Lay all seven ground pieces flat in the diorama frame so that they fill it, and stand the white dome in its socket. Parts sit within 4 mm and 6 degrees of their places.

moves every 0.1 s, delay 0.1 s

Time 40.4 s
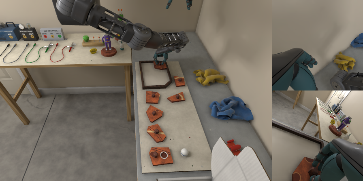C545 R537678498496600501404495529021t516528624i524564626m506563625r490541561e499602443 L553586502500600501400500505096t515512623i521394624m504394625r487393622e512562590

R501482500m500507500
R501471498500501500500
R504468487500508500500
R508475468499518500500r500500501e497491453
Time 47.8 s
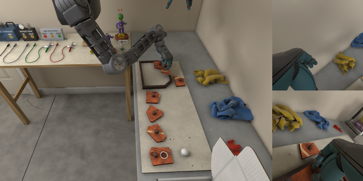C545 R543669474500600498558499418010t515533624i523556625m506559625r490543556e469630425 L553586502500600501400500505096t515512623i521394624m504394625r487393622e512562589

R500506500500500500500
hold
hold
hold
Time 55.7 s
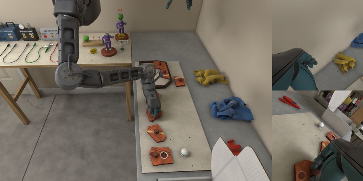C545 R521680390500600500529500404015t515527624i524555626m507559625r490540564e431611378 L553586502500600501400500505096t515512623i521394624m504394625r487393622e512562589

R501476500t501508499i499494498m499496499r500500497
R501476500t501509498
R500484500t501511497i498494497m500495498r500501497
Rt501512497i498493498r500501497
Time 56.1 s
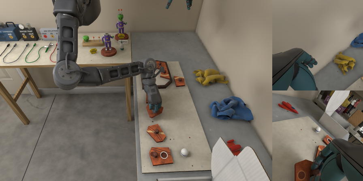C545 R521671390500600500529500404014t515528624i524554625m506558625r490540561e431608376 L553586502500600501400500505096t515512623i521394624m504394625r487393622e512562589

Rt501513496i498493497m500494497
Rr500501498
Rt501513497r500501498
R501494501499499500500
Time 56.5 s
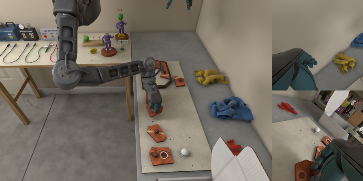C545 R521670390500600500529500404013t515528624i524553625m506558625r490542557e431607376 L553586502500600501400500505096t515512623i521394624m504394625r487393622e512562590

R502485504500496500500
R504480515500486500500
R508483532500470500500
R511491547500458500500
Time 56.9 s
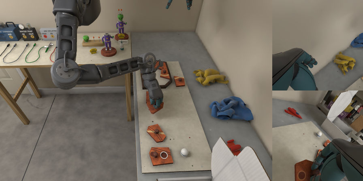C545 R522665394500600500541500409013t515528624i524553625m506558625r490542556e431605374 L553586502500600501400500505096t515512623i521394624m504394625r487393622e512562590

R512496553501452500500e502485492
R512499553501451499500e504486493
R513499552501451499500
R513500553502451500500
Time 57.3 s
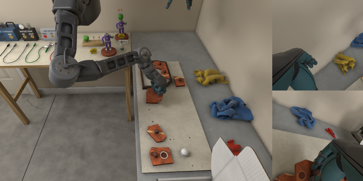C545 R527663414500600500588499453013t515528624i524553625m506558625r490542556e432600371 L553586502500600501400500505096t515512623i521394624m504394625r487393622e512562589

R514499553502451500500
R514500553502451499500
R514500552502451499500
R515501552502451500500
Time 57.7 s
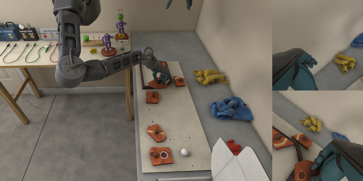C545 R532663435500600501598500518013t515528624i524553625m506558625r490542556e437600372 L553586502500600501400500505096t515512623i521394624m504394625r487393622e512562589

R515502552501451500500
R513509546501457500500
R509520533501470500500
R505525517501483500500
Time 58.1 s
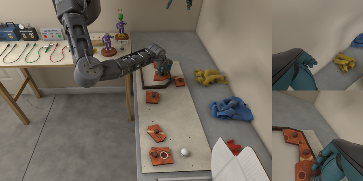C545 R537666455498600501569501573013t515528624i524553625m506558625r490542556e451605379 L553586502500600501400500505096t515512623i521394624m504394625r487393622e512562589

R501521506
R500512501
hold
R501501500
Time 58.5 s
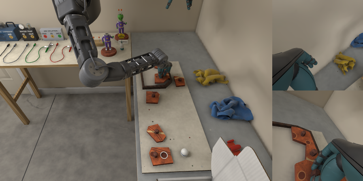C545 R537673458498600502561500579013t515528624i524553625m506558625r490542556e454610383 L553586502500600501400500505096t515512623i521394624m504394625r487393622e512562589

Rt501513496i499494498r500501499
hold
hold
hold
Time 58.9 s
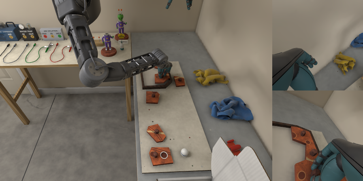C545 R537673458498600502562500579013t515528624i524553625m506558625r490543555e454610383 L553586502500600501400500505096t515512623i521394624m504394625r487393622e512562589

hold
R500499499
hold
hold
hold
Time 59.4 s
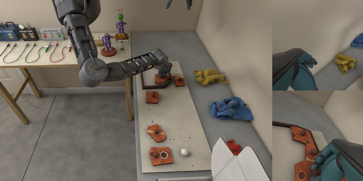C545 R538673457498600502562500579013t515528624i524553625m506558625r490543555e454610383 L553586502500600501400500505096t515512623i521394624m504394625r487393622e512562589

R500502500
R500504499499501499500
R500506499
R500505499
R500505499
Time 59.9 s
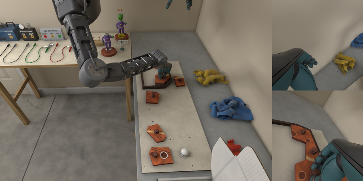C545 R538675457499600501562500578013t515528624i524553625m506558625r490543555e454610383 L553586502500600501400500505096t515512623i521394624m504394625r487393622e512562589

R500505500
R501504500
R503503499
R505502498
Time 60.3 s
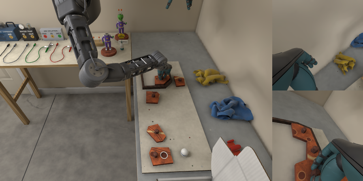C545 R538677457499600501562500578013t515528624i524553625m506558625r490543555e454611384 L553586502500600501400500505096t515512623i521394624m504394625r487393622e512562589

R505502498
R503502499
R501503500
hold
